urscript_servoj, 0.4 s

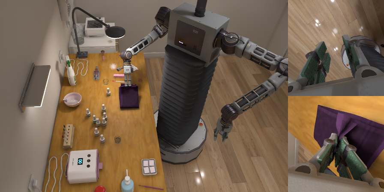R joints -43 22 21 121 62 -63 29, 330 -351 852, 41 43 -81, -56 -59 -59, 7. L joints 64 93 -94 117 -104 63 -123, 382 473 937, 0 0 -100, 48 -88 0, 41. Torso joints 492. Camera 1431 657 2219, -56 -43 -71, -63 77 3
servoj([-0.7508, 0.3913, 0.3615, 2.1157, 1.0746, -1.0939, 0.5121]) # right
rq_move(239) # right
servoj([1.1167, 1.6164, -1.6407, 2.0468, -1.8151, 1.0993, -2.1519]) # left
rq_move(162) # left
set_torso([0.492])

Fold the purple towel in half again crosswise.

servoj([-0.7792, 0.3672, 0.3913, 2.0292, 1.2017, -1.0353, 0.3431]) # right
rq_move(245) # right
servoj([1.1167, 1.6156, -1.6407, 2.0455, -1.8150, 1.0994, -2.1522]) # left
